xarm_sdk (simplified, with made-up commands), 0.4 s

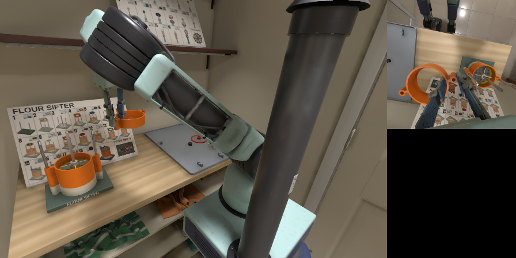R 476 195 253, 0 -1 -100, -42 91 -1, 30. Base. Camera -167 374 499, 70 -59 -40, -63 -78 6
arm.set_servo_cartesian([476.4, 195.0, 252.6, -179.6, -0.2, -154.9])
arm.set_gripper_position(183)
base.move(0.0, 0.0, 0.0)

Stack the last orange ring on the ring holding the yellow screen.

arm.set_servo_cartesian([464.8, 290.8, 276.5, -180.3, -0.3, -165.4])
arm.set_gripper_position(1)
base.move(-0.1, -0.1, 0.0)
